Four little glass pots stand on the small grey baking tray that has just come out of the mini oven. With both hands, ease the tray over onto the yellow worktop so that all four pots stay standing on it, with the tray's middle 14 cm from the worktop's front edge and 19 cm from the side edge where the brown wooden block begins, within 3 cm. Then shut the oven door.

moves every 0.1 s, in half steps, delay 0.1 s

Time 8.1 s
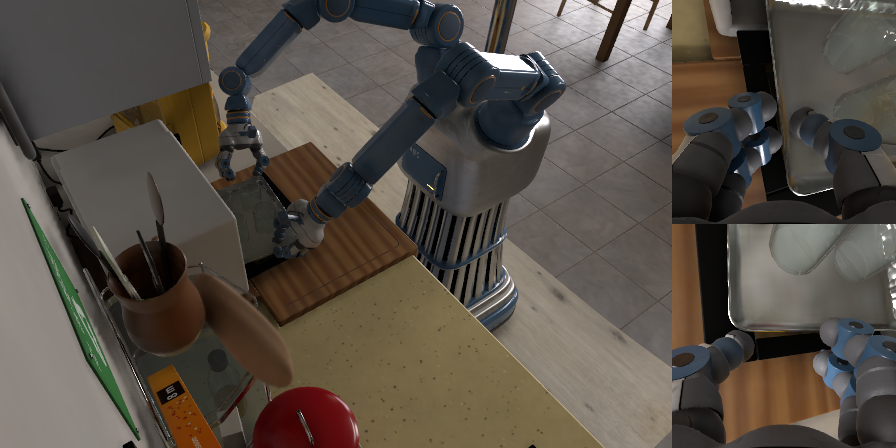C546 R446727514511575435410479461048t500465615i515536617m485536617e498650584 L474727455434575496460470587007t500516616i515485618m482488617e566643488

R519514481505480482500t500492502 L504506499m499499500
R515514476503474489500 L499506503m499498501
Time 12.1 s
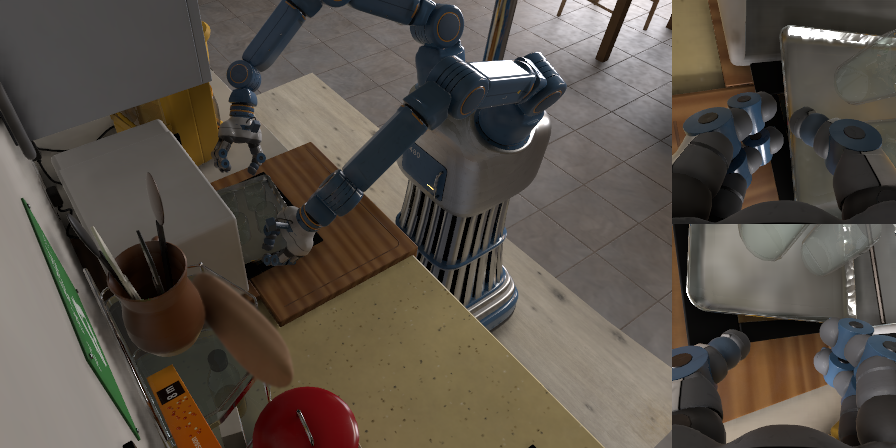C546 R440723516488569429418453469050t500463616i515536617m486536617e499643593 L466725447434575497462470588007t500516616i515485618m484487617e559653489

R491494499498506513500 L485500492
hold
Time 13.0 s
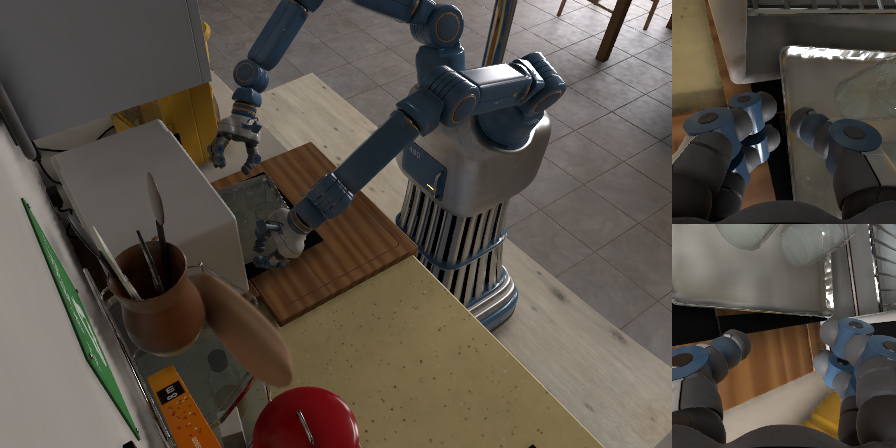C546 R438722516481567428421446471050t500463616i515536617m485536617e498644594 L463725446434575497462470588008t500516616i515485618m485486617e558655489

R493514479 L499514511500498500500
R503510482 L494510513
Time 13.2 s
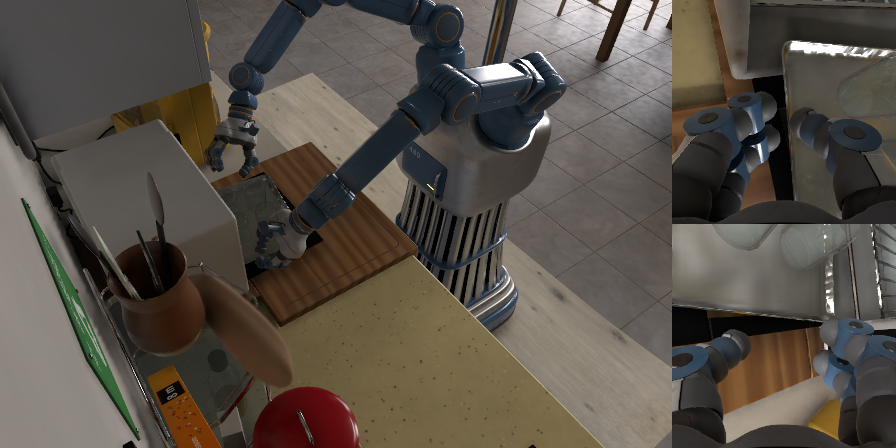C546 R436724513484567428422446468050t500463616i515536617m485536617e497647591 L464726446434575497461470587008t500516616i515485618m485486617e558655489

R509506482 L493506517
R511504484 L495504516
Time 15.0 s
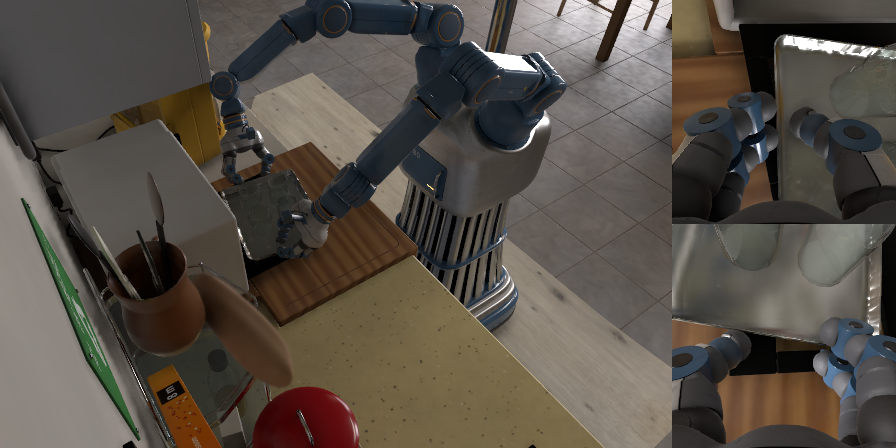C546 R448728513527574439413490451050t500463616i515536617m485536617e496658581 L475727454434575496461471587008t500516616i515485618m485485617e567643487

hold
R506510492500490500500 L497506511
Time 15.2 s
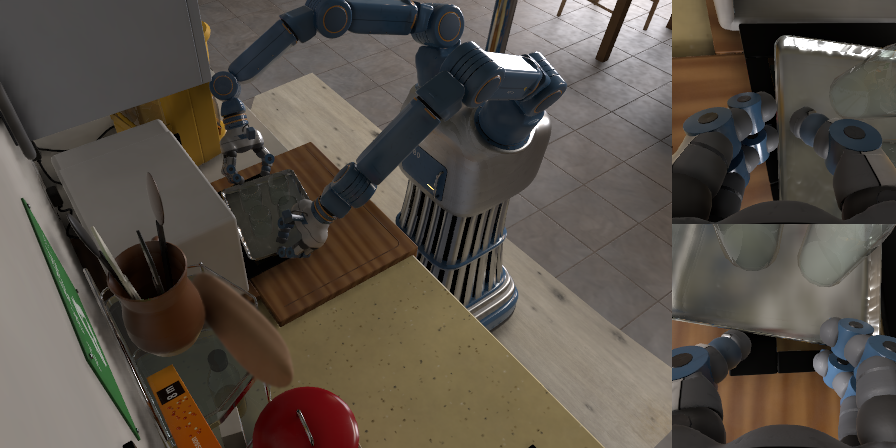C546 R448728513527574439413490451050t500463616i515536617m485536617e496658581 L475727454434575496461471587008t500516616i515485618m485486617e567643487

R508510487500480500500 L495506516
R510512484500484500500 L490506522
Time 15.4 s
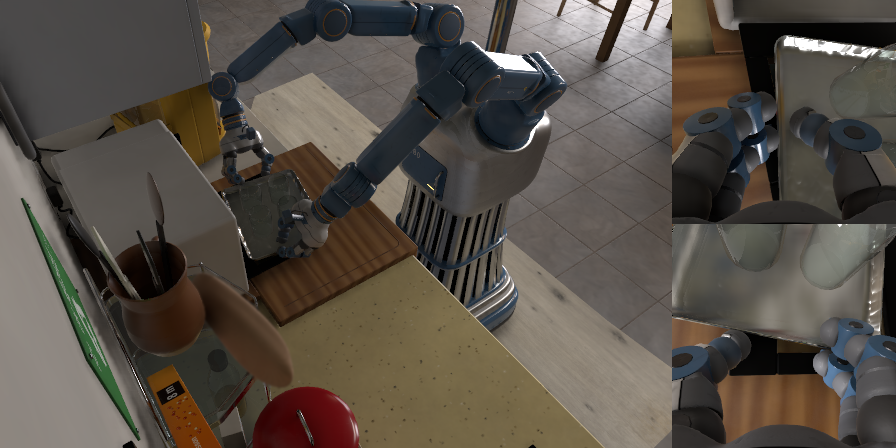C546 R449728512531575441417491444050t500463616i515536617m484535617e496663579 L475727455434575495460471587008t500516616i515485618m485486617e566642487

R510512486498494501500 L488506527
R512510486498498501500 L488504527
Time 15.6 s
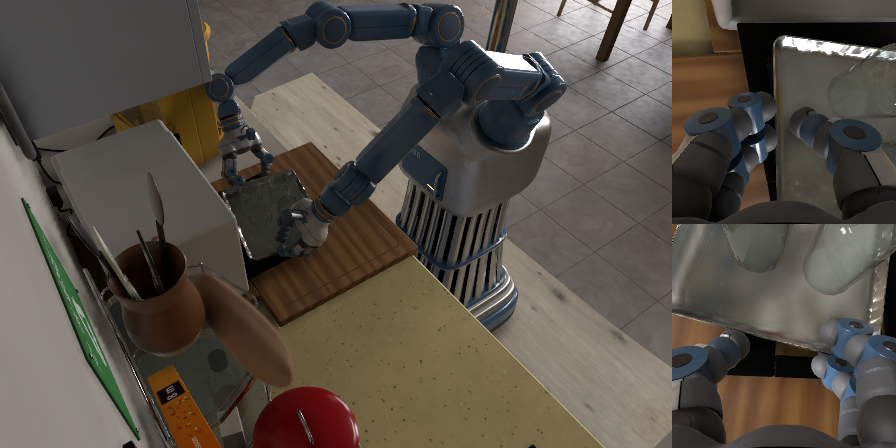C546 R449728512532575442419490443050t500462616i515536617m483534616e496664579 L475726455434575495460471587009t500516616i515485618m485483618e566642488

R510506486497500503500m503502501 L489502523
R510498486494500506500 L489494518m495512495
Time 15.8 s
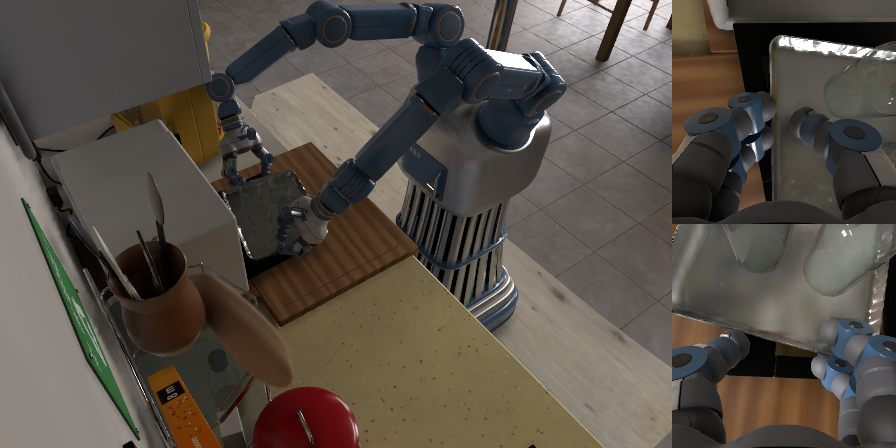C546 R449728512531575442419489443050t500462616i515536617m482534616e496663579 L474726456434575495460472587010t500516616i515485618m485481619e566642489

R511490488492500509500 L491486518
R511482488492500509500t500499500 L493480517m496515493
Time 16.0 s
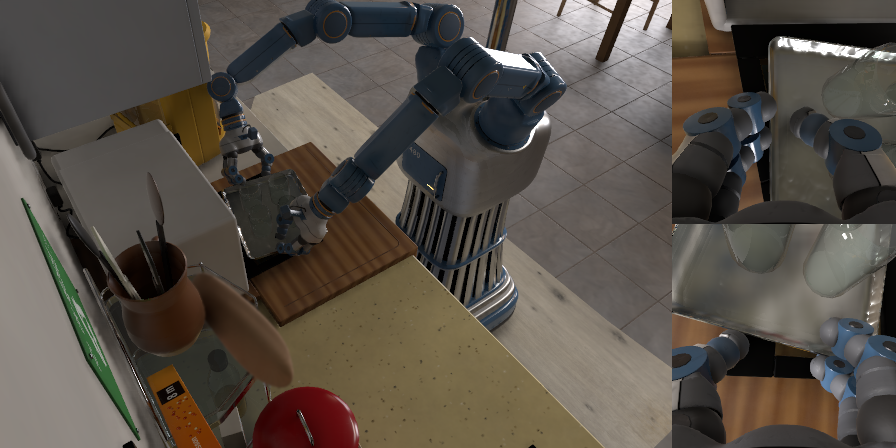C546 R449727512529575441419486443051t500461616i515536617m481533617e496661580 L474725456435576495460471587011t500516616i515485618m483479620e566641489

R511476488m505504502e509472497 L495478516m498518492
R509482489t500501500m506505502 L495484516m499520490
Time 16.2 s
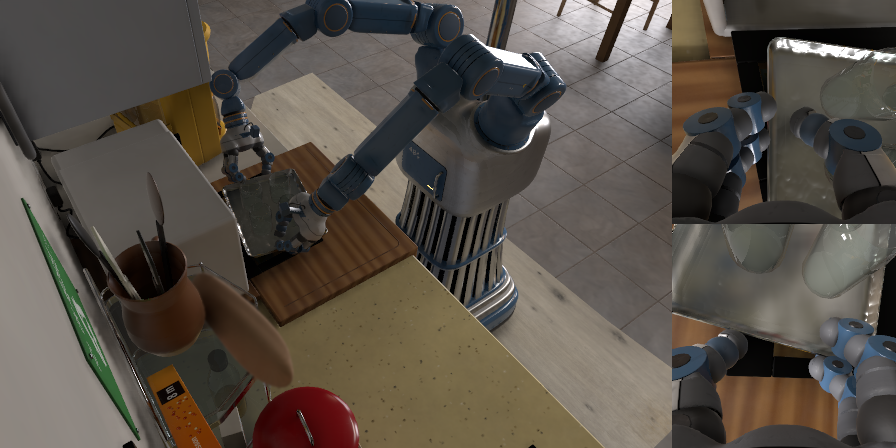C546 R449725512526575440420482443051t500460616i515536617m481533616e497656580 L474722456435575495460471587012t500516616i515485618m482477620e566639490

Rm506506502 Lm499521489
Rt500502500m507507502 Lm499522488
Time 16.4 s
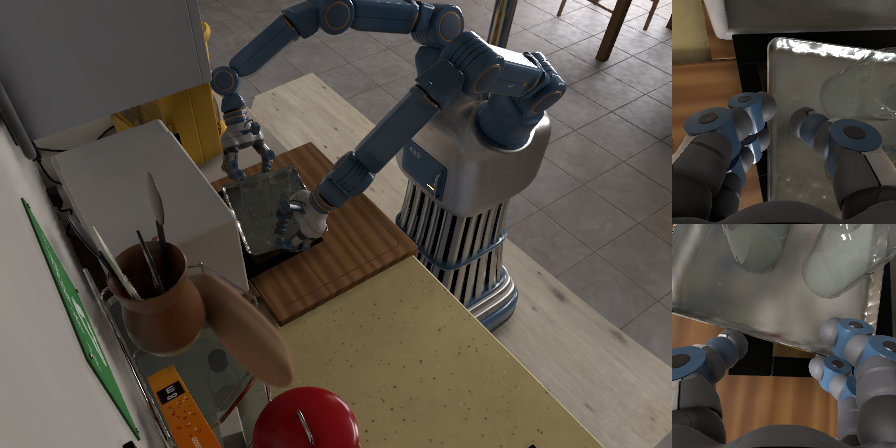C546 R449724512526575439420482443051t500461616i515536617m481533617e498655580 L474722456435576495460471587012t500516616i515485618m482478620e566639491

Rt500502500m508507501 Lm500523487
Rt500502500 Lm500524487
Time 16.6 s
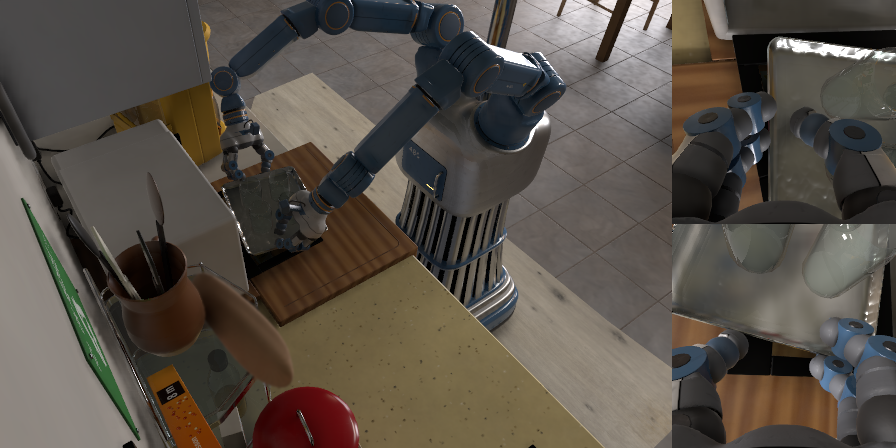C546 R449724512526575440420482443050t500461616i515536617m481534617e498655580 L474722456435576495460472587011t500516616i515485618m482478620e566639491

Rt500502500m509507501 Lm501524486
R511498488496498499500t500502500 Lm501525485
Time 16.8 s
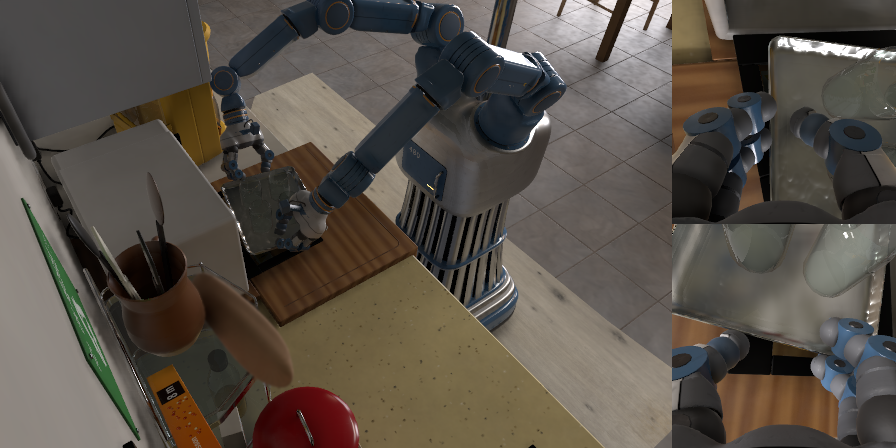C546 R449724512526575440420482443050t500462616i515536617m481535617e498655580 L474722456435576495460472587011t500516616i515485618m483480620e566639491

Rm510506501
Rm510506501 Lm501524485
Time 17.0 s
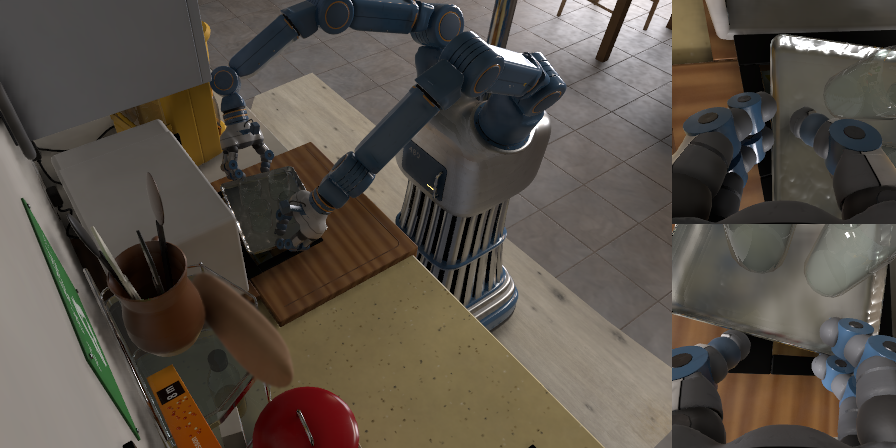C546 R449724512526575439420482443050t500463616i515536617m481535617e498655581 L474722456435576495460472587010t500516616i515485618m484482619e566639490

Lm500523484
Rm511506500 Lm500523484
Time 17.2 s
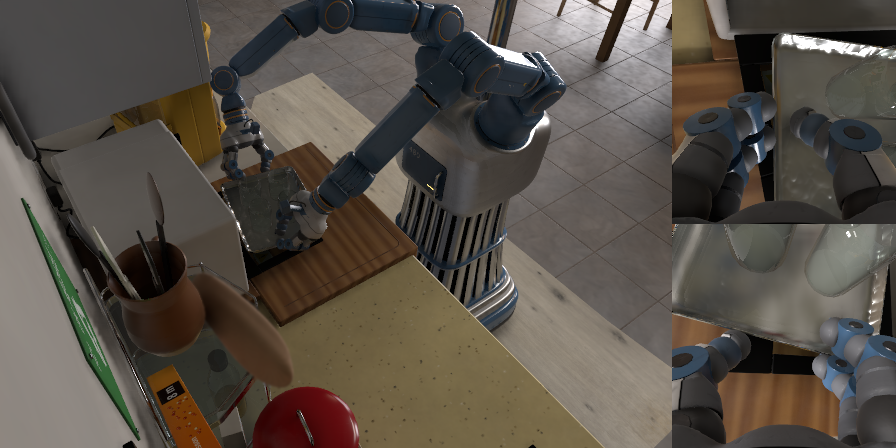C546 R449724512526575439420482443050t500463616i515536617m482536617e498655581 L474722456435576495460472587009t500516616i515485618m485484618e566639490

Rt500501500
Rm512505500 Lm499522485
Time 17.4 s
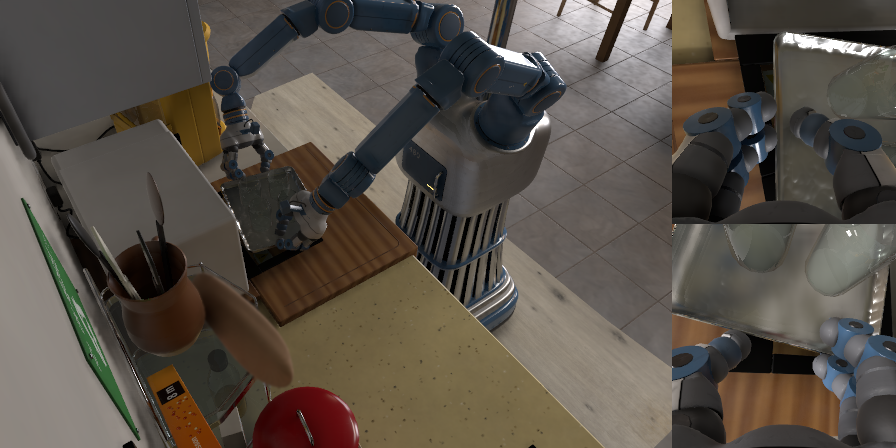C546 R449724512526575439420482443050t500463616i515536617m482536617e498655581 L474722456435576495460472587008t500516616i515485618m485485617e566639490

R511496484497498499500m512505500
Rm513505500
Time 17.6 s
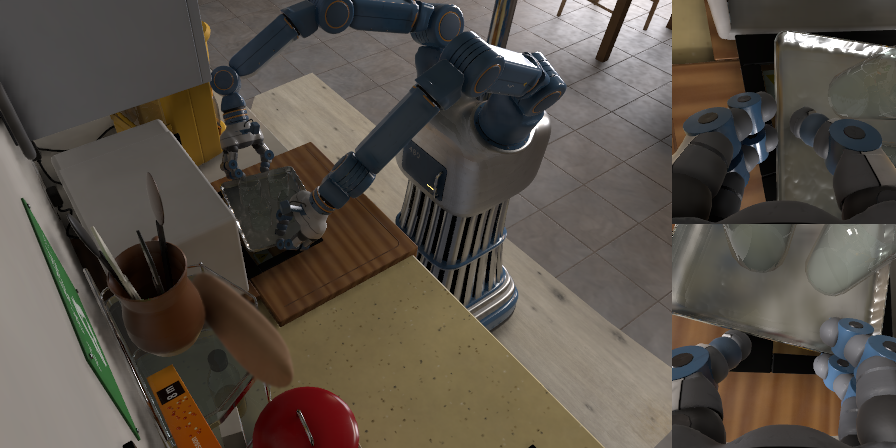C546 R449724512526575439419482444050t500463616i515536617m483537617e498655581 L474722456435576495460472587008t500516616i515485618m486486617e566639490

R517498480m513504500 L495498518
R523496474 L502498512
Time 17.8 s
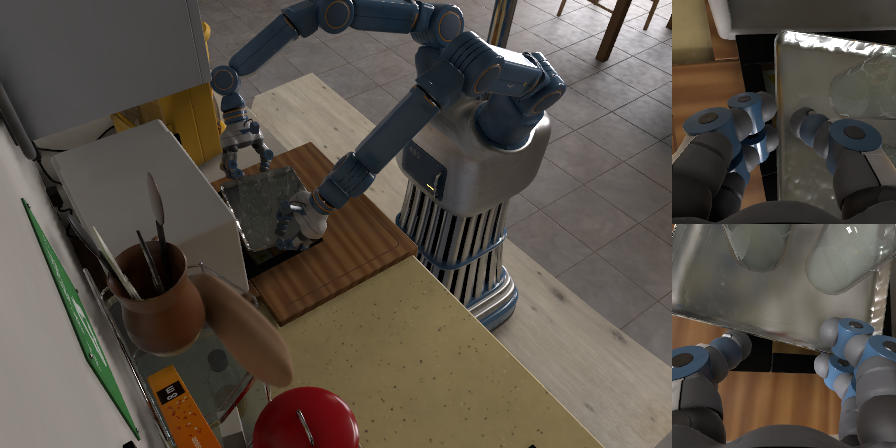C546 R449724512526575439419482444050t500463616i515536617m483537617e498655581 L475722455435576495460472587008t500516616i515485618m486486617e567639490

R532494464m513504500 L509496503m498520486
R543494457 L519496494
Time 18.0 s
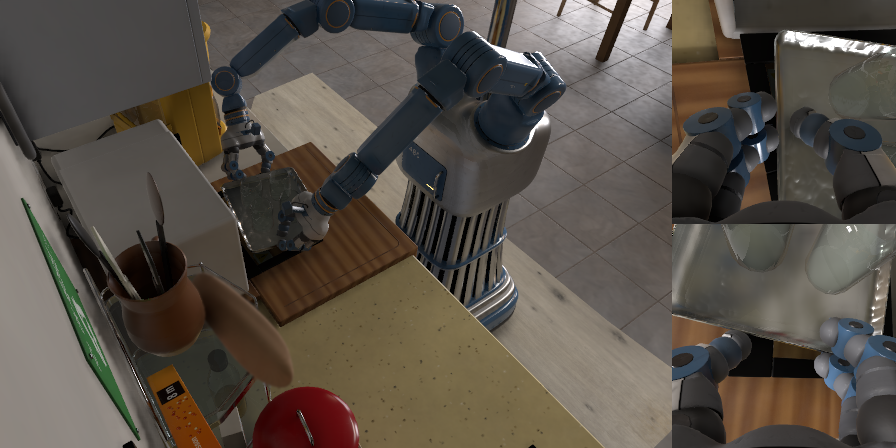C546 R450724511525575439419482444050t500463616i515536617m484537617e498654580 L476722454435576495460472587008t500516616i515485618m486486617e567638490

R553492449m513503501 L529496486m498520487
R562490440 L539494479
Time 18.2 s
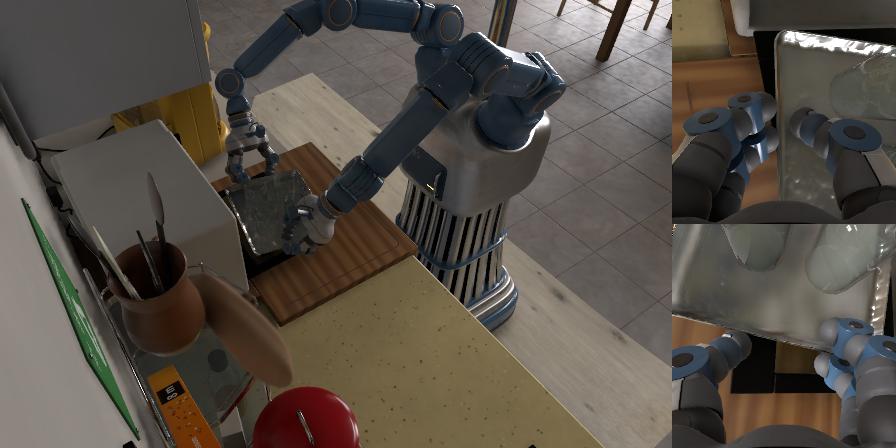C546 R453724508525575439419482444050t500463616i515536617m484537617e499652579 L479721451435576495460472587008t500516616i515485618m485486617e570638488

R570492431m513503501 L549492469
R579490421m514503500 L556494460505500503500
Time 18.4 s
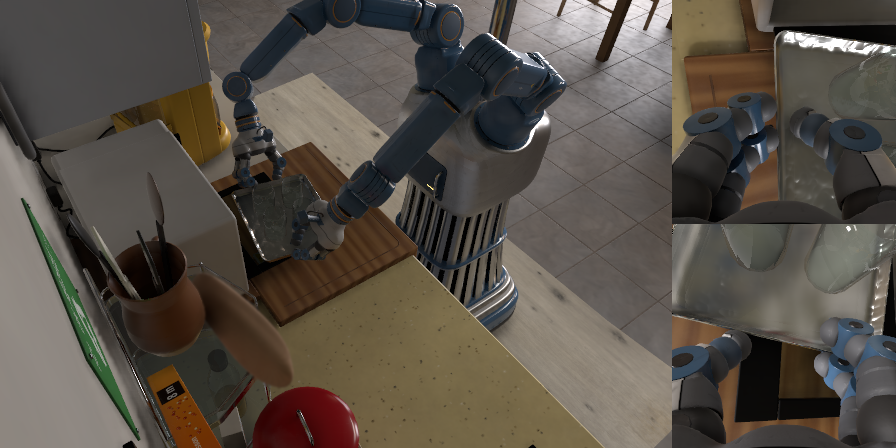C546 R459723503525575439419482444050t500463616i515536617m484536618e501650577 L485721446435576494460472587008t500516616i515485618m485486617e573637485

R586490417496494499500m514503500 L561496455
R588492414t500500499 L565496453m499520487
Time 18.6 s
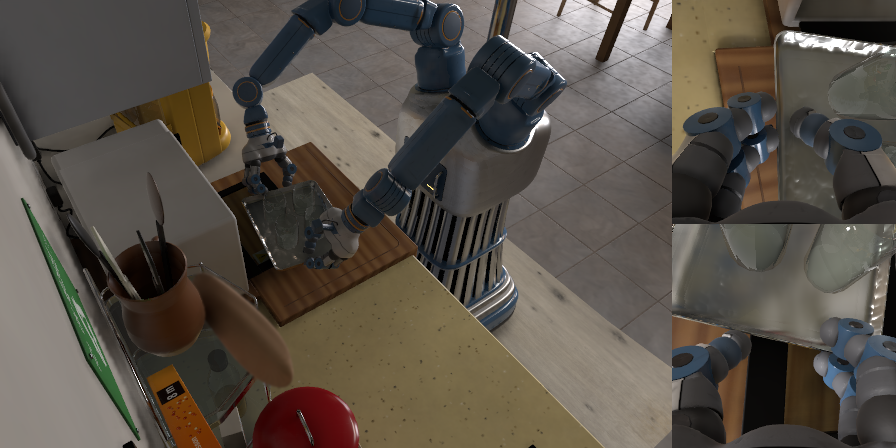C546 R468722494525575439420482443050t500463616i515536617m484536618e506646573 L494720437435575494459472587008t500516616i515485618m485486617e581636480

R590494416t500500499m514502500 L565496453m499519487
R590496416497496497500m514502499 L562498452
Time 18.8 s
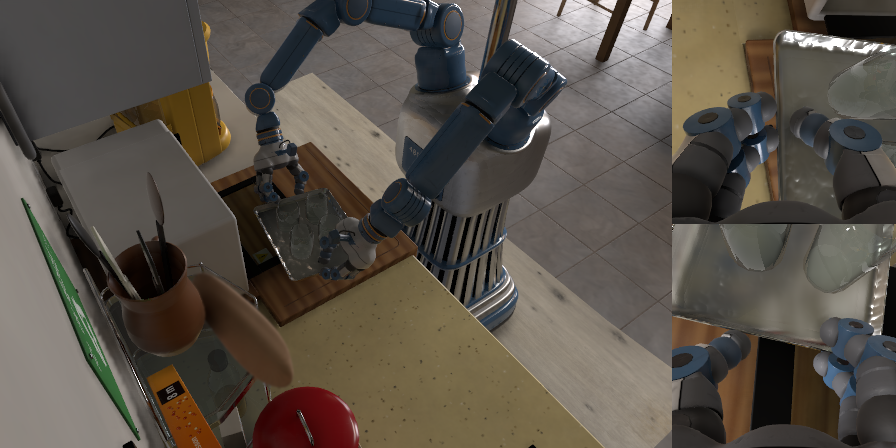C546 R476722486525575439420481443050t500463615i515536617m484536618e509645569 L503719430435575494459472587008t500516616i515485618m485486617e586636477

R590496416497494497500t500501500e539500451 L562500452504500501500
R590498416e540504449 L562502452m499519488
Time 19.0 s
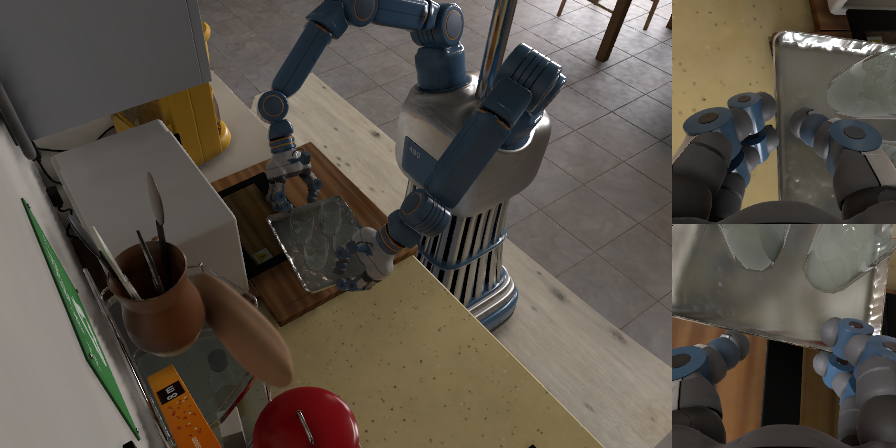C546 R483722479526575440420482443051t500462615i515536617m484536618e512644565 L511719423435576494459472587008t500516616i515485618m485486617e591637474

R589500418t500501501e541508451 L562504452
R589502418 L562508452
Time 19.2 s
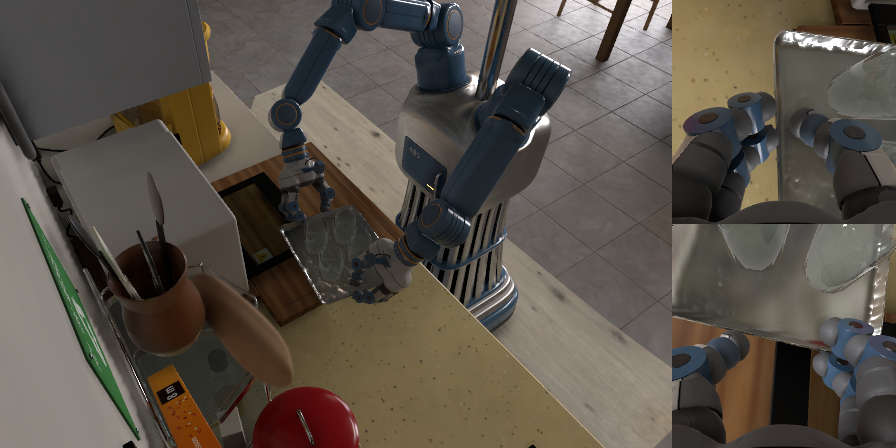C546 R491722472526575440420482442051t500462616i515536617m484536617e516645560 L519720416435576493458472586008t500516616i515485618m485485617e595639472

R589506418 L560512453503500503500
R589510418 L560514451
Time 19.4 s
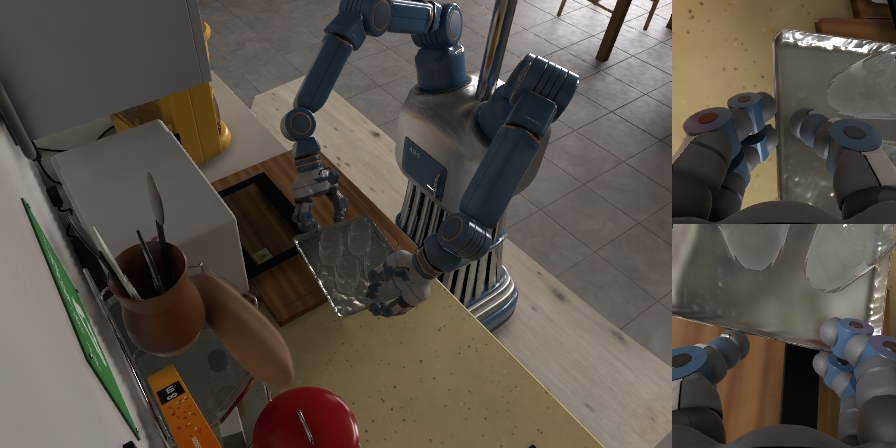C546 R499723464527575440420482442051t500462616i515536617m485535617e520646555 L527721409435576493458472586008t500516616i515485618m485485618e598641469

R589514418495494497500t500502500 L558518453
R588516421 L556524454
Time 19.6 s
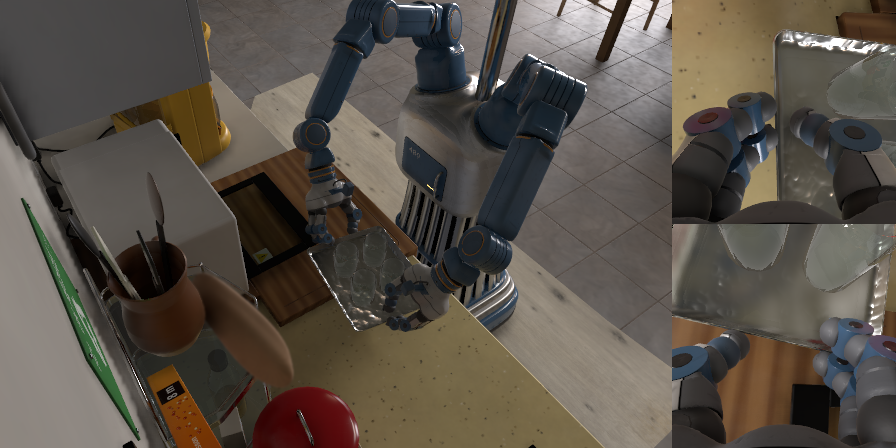C546 R507725457527575440421482441050t500462616i515536617m485535617e524649550 L535722402435576493458472586008t500516616i515485618m485485618e601645466

R583520424497496499500 L553528457505500503500
R578524430 L546532462
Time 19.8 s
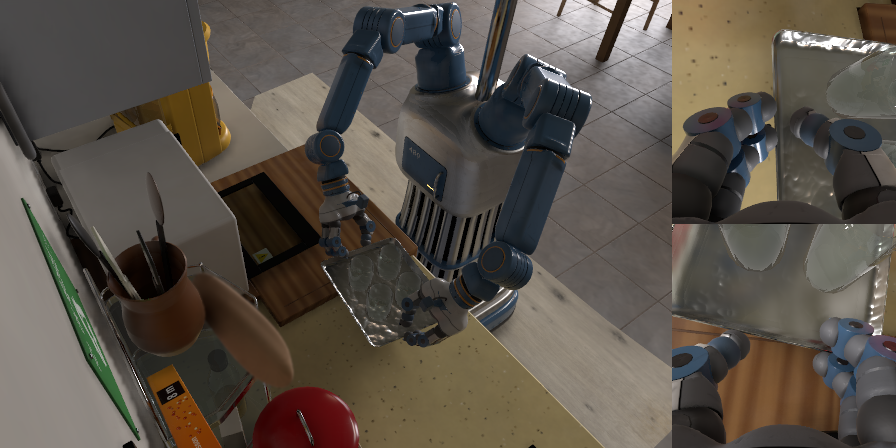C546 R514728450527575440421482441050t500462616i515536617m485536617e528653546 L542725395435576492457472586008t500516616i515485618m485485618e604650464

R572526436 L542534467
R565528441495496497500 L535536472m498520486
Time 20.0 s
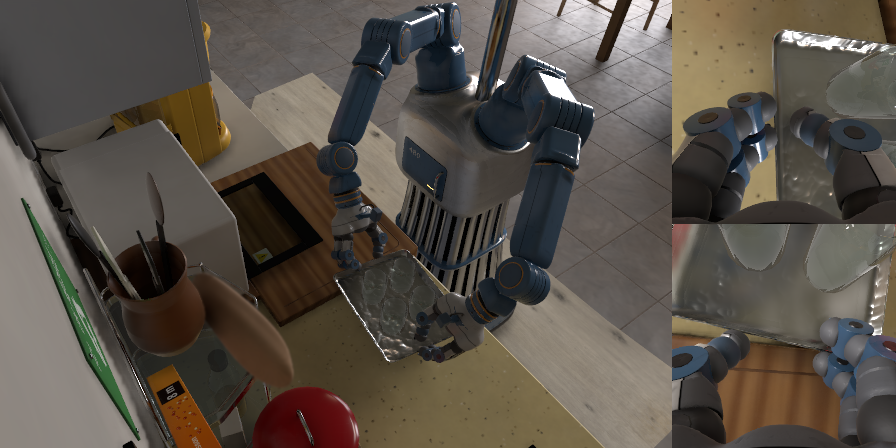C546 R518730446527576441421482441050t500462616i515536617m485536617e531656543 L547728391435576492457472586009t500516616i515485618m485484618e605653462

R557530450t500502500m514503500 L525538479
R548532459 L517542488
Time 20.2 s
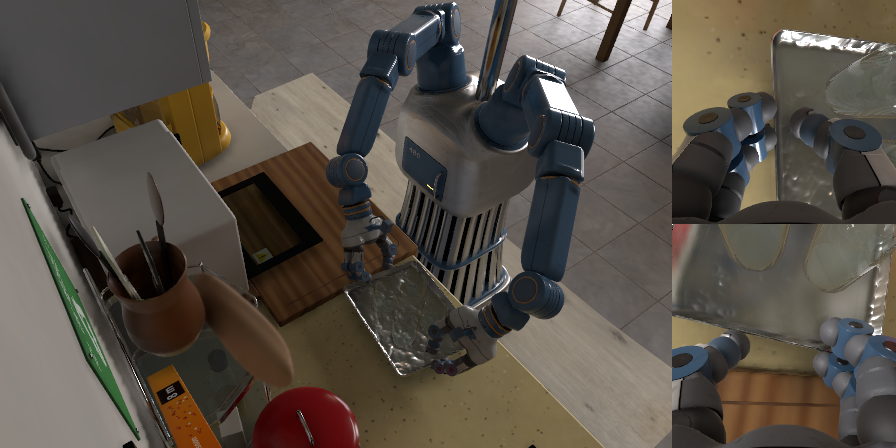C546 R524735440528576441422482441050t500462616i515536617m485536617e535663539 L553732386435576492457472586009t500516616i515485618m485484618e607662459

R537530467 L507540496
R528526476 L497534505m499521485
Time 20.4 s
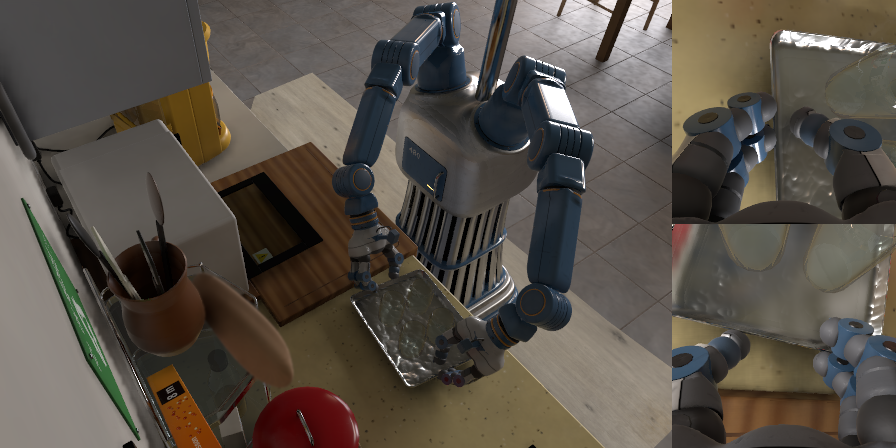C546 R526738438528576441422482440050t500462616i515536617m485536617e536666538 L555735384435576492457472586009t500516616i515485618m484483618e607665458

R520518485496500495500t500503499 L494526506m499522485
R512508498498508494500 L495516497
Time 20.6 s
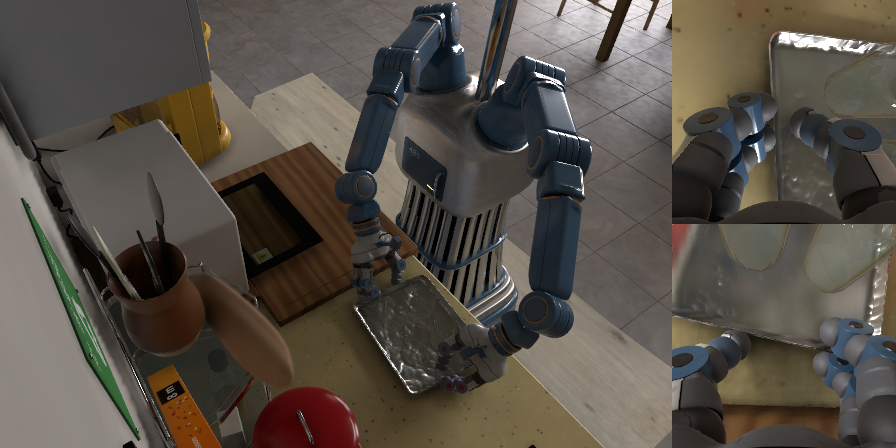C546 R527741437528575440421483441050t500463616i515536617m485536618e537670536 L556739383435576492457472586009t500516616i515485618m484484618e608671457

R509508501500512494500 L498510492m499522485
L497506497
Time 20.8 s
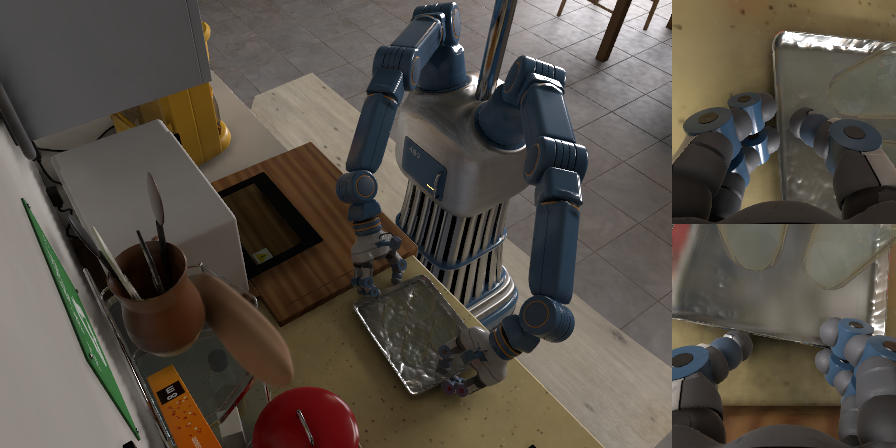C546 R528741438527575440418485445049t500465615i515536617m489538618e537668537 L557740381435575493458471586006t500516616i515485618m484490614e607675457

Rt500499500 Lm500515489
R505504496t500499501m507499498 Lm500512492
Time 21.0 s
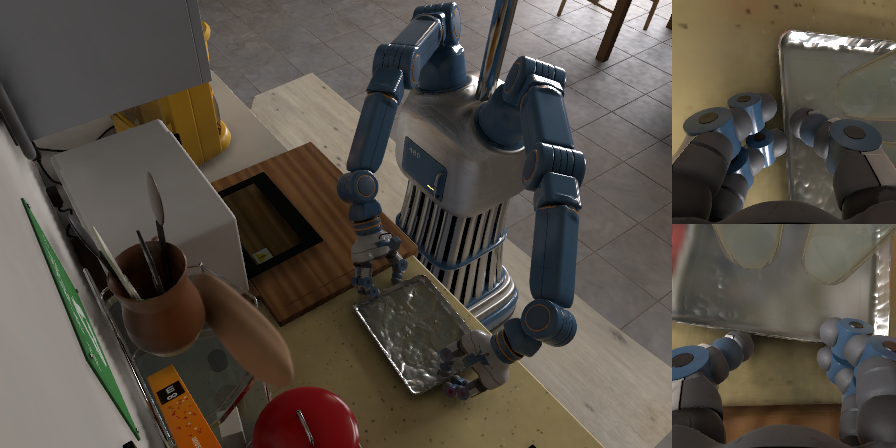C546 R528741438527575439417486446049t500465615i515536617m490538618e537668537 L557740381435575493458471586004t500516616i515485618m484493613e607677457

Rt500498501m506499498 Lm500510493
R507504496m505498498 Lm500509495
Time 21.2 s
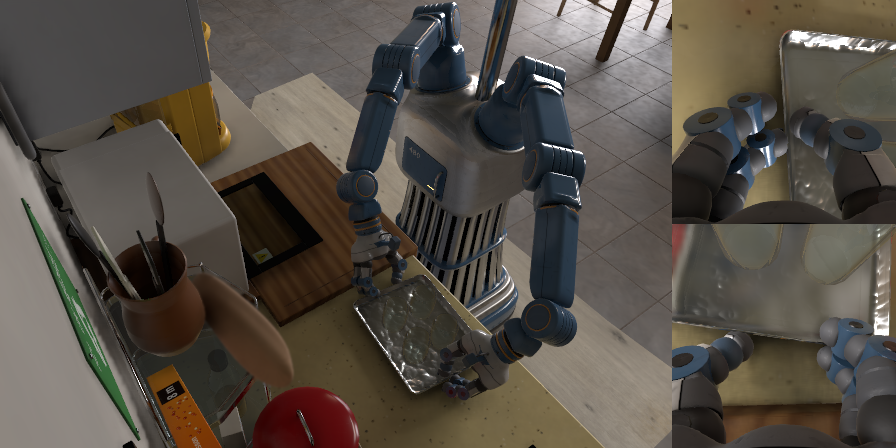C546 R528741438527575439417486446049t500465615i515536617m491538618e537668537 L557740381435575493458471586004t500516616i515485618m484493613e607677457

R506504494t500498501 L494504506503498501500m500508495
R500502487494504508500t500497501m504498499 L496502501503494501500m500506496
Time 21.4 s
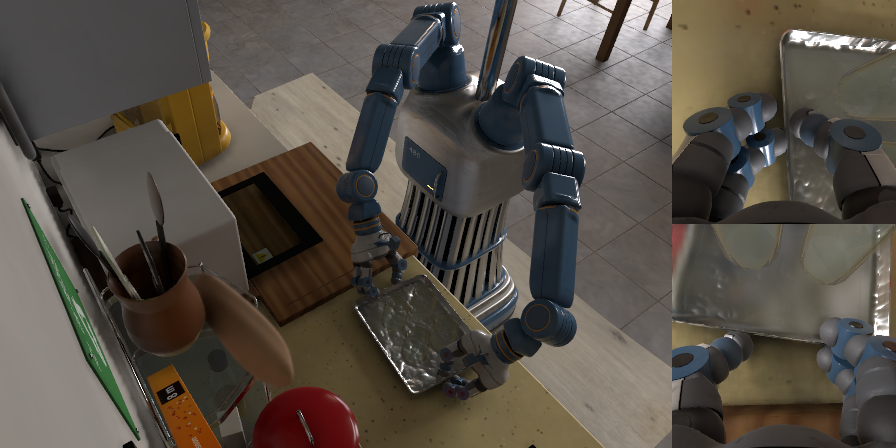C546 R527741438527575439418486445049t500465615i515536617m490537617e536668537 L557740381434575493457471586005t500516616i515485618m485492614e607676457

R491500480490508516500m503498500 L499500496503490501500m500506496
R486498471487506525500t500498501m502499500 L501502491503486501500m499505497
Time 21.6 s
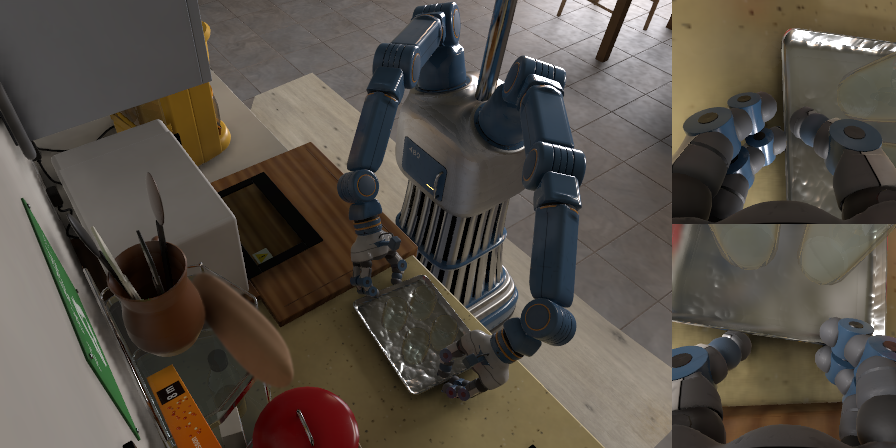C546 R527741437524574438417482447050t500463616i515536617m491536617e537667537 L557740380435575492455471584005t500516616i515485618m485491614e607676457

R482496466487502530500m501500501 L502504487502484499500m499505497
R481496462485500532500t500501501m498500501 L504502486500484500500m499505497
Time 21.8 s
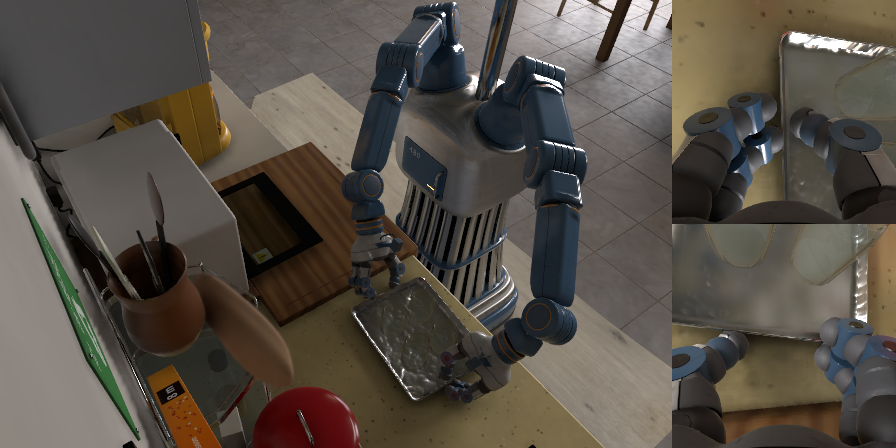C546 R525740435516574434419472449052t500461616i515536617m492535617e538667536 L558740379435575488451470582006t500516616i515485618m485489616e608675457

R481498462483498533500m495500501 L504500486501484502500m498505497
R483500468485498526500t500502501m494500500 L503502489503486501500m498505497
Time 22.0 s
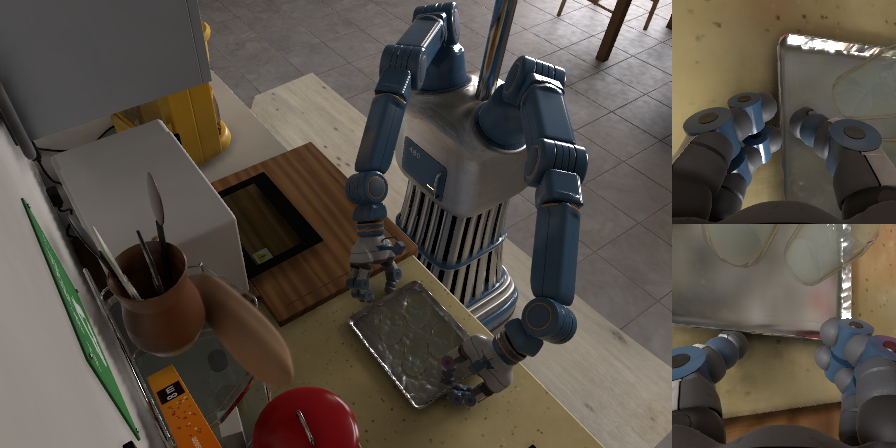C546 R522738430507571430425458450051t500461616i515536617m490536617e541668535 L559740376436575483445470578007t500516616i515485618m485487617e608674457

R487502473489498518500t500502501m494500500 L501502491502488499500
R492504484 Lm499505497
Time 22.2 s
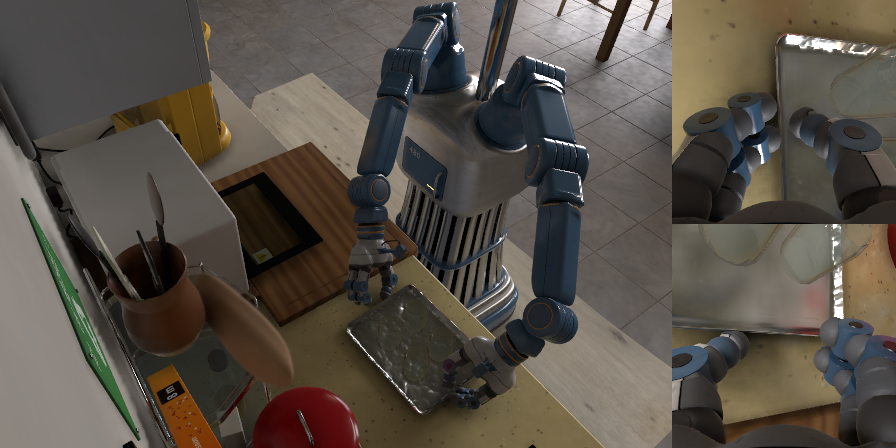C546 R521738428503569428429451450050t500463616i515536617m487535617e541671535 L559740375437575481441470575007t500516616i515485618m485487617e608673457

Rt500501500m498500500
L497502503m499505497
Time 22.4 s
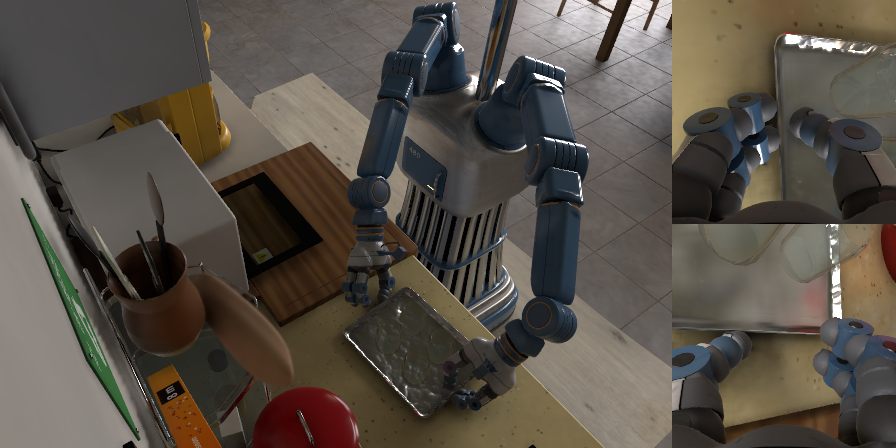C546 R520738427502569427429450450049t500464617i515536617m485535617e541671534 L559740375437575480441470575008t500516616i515485618m485486617e608673457

hold
R499504498 L498502501
R493504504t500499500 L503502495
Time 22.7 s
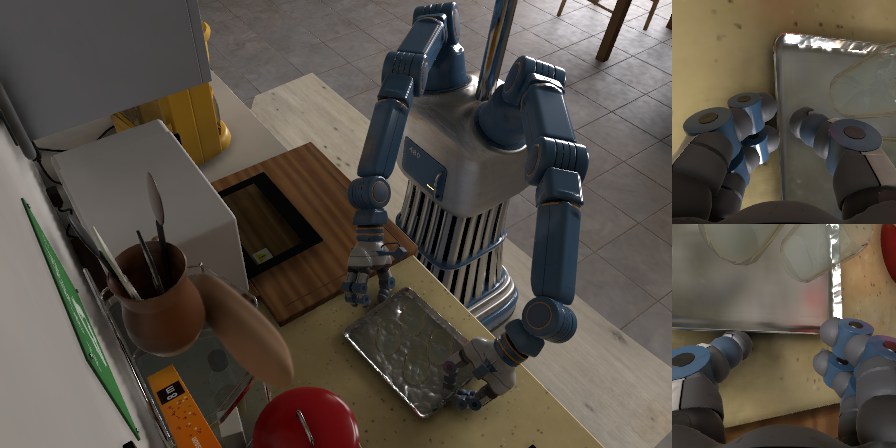C546 R520738427502569427429450450049t500464616i515536617m485535617e541671534 L559740375437575480441470575008t500516616i515485618m485486617e608673457

R486504515 L507502489
R480502523 L514500485m500504498
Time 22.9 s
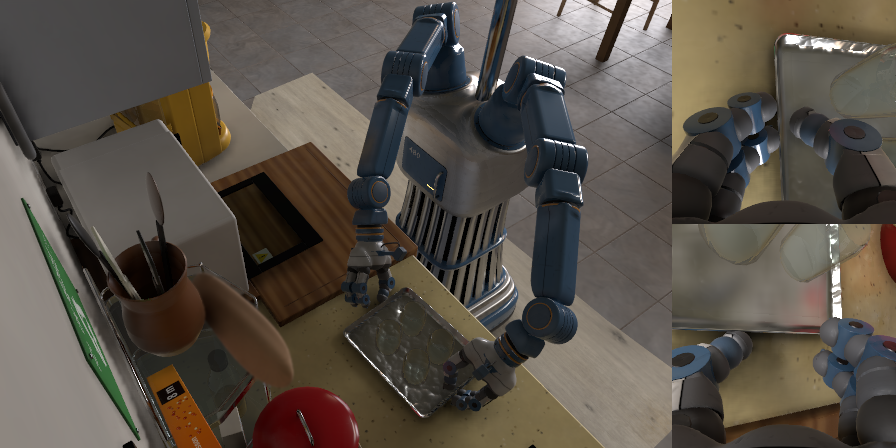C546 R520738427502568427429450451049t500464616i515536617m485535617e541671535 L559740374437575480441470575007t500516616i515485618m484487616e608674457

R479498526t500498500 L516496484m500501500
R485490518 L513490487m501496502
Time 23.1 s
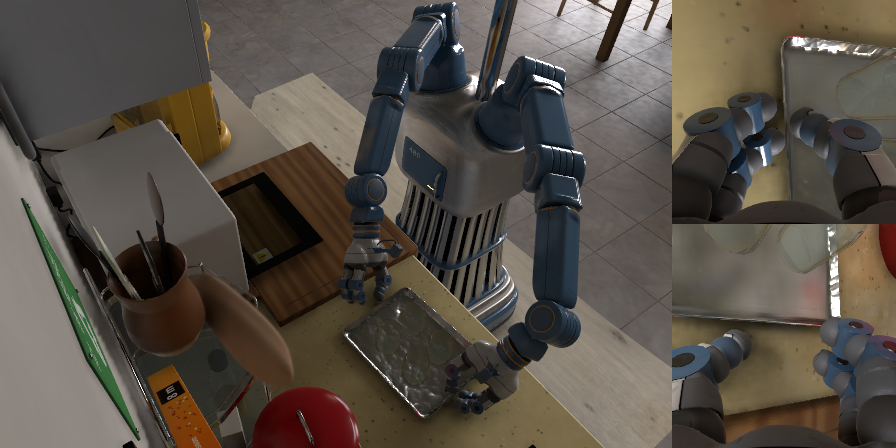C546 R518738430502568427429450451049t500464616i515536617m485535617e538668536 L560740373437575481441470575006t500516616i515485618m484490615e608678457

R491484511 L506486494
R497488505 L503490497m501496502
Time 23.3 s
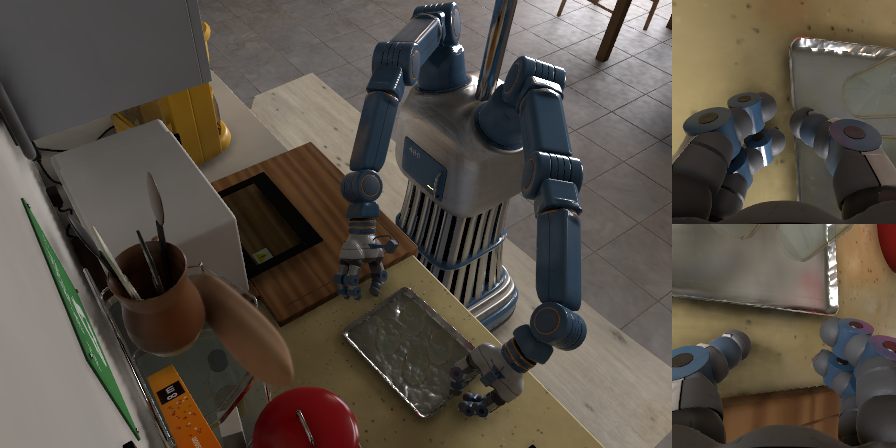C546 R516737432502568427429449451050t500463616i515536617m485535617e536666538 L562739371437575481441470575006t500516616i515485618m484490615e608682457

R499496503
hold
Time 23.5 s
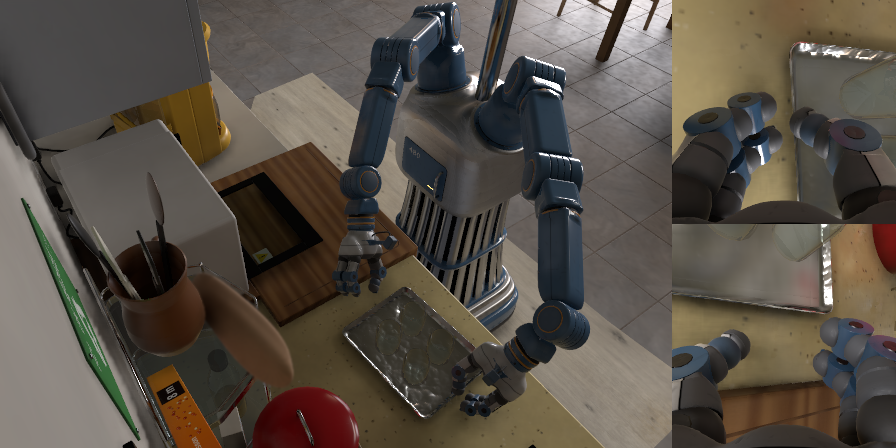C546 R516735433502568427429449451050t500462616i515536617m485535617e536664538 L562737371437575480441470575007t500516616i515485618m485487617e608683457

Rt500501500
R501496502t500498500i500503500m500503500 L503496501t500503500i500497500m500496500
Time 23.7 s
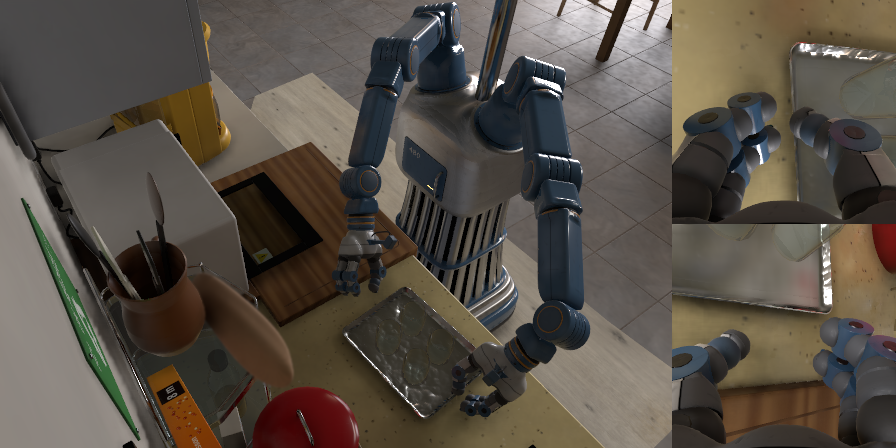C546 R516736433502568427429449451050t500462616i515536617m485535617e536664538 L562737371437575481441470575008t500516616i515485618m485486617e608683457

R501476510t500492500i500508500m500509500 L508472504t500509500i500492500m500491500
R503452522499500503500t500486500i500514500m500514500 L513446508t500514500i500486500m500486500
